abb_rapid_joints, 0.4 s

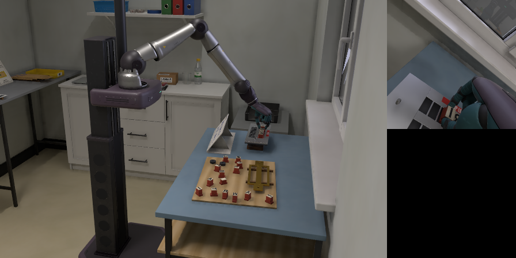R joints -40 67 -17 77 -38 8 74, 638 272 81, -1 1 -100, 100 0 -1, 6, tips 16 32 124, 16 62 124, 7 45 63, -10 42 56, -22 41 51. Torso joints 845. Base. Camera 750 -1660 750, -22 91 -34, 97 24 1
MoveAbsJ [-39.7,66.7,-17.4,77.5,-37.6,8.0,73.5], vmax, fine, tool0;
g_MoveTo 6.2;
Set_thumb [15.5,32.4,123.7];
Set_index [16.2,62.0,124.2];
Set_middle [6.8,45.1,63.0];
Set_ring [-10.5,42.1,56.0];
Set_little [-21.9,41.3,51.0];
Set_torso [845.2];
Set_base [0.0,0.0,0.0];

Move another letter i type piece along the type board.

MoveAbsJ [-40.0,67.8,-17.9,77.2,-37.4,7.5,74.0], vmax, fine, tool0;
g_MoveTo 0.0;
Set_thumb [17.0,45.4,119.7];
Set_index [17.5,51.6,121.4];
Set_middle [6.8,44.8,63.0];
Set_ring [-10.7,42.3,55.7];
Set_little [-21.4,41.3,51.0];
Set_base [0.0,0.1,0.0];
